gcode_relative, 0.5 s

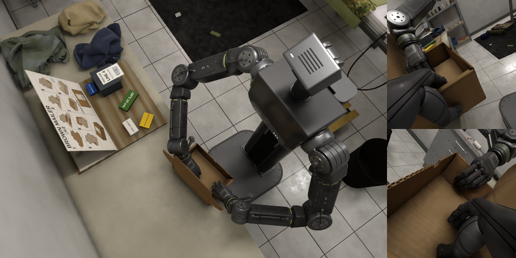R 399 -54 836, 2 -2 -100, -17 99 -3, 41, tips 13 13 104, 18 66 105, 3 66 105, -11 66 102, -24 68 91. L 330 90 849, -19 -15 -97, -21 97 -11, 19, tips 15 -27 102, 18 -58 105, 4 -59 104, -10 -59 102, -23 -58 92. Base. Camera 596 178 2189, -21 -28 -94, -85 53 3

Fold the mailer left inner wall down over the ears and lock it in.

T1 G91 G1 X0.4 Y-0.2 Z-0.2 A0.0 B0.0 C0.0 S38.6
T1 M100 (index) 0.5 -1.1 -0.6
T1 M100 (middle) -0.2 -1.1 -0.7
T2 G91 G1 X0.0 Y-0.5 Z0.3 A6.2 B-6.4 C0.0 S6.8
T2 M100 (thumb) -2.3 17.2 6.8
T2 M100 (index) 0.7 -9.2 2.6
T2 M100 (middle) 0.0 -4.7 1.1
T2 M100 (ring) 0.0 -1.4 0.4
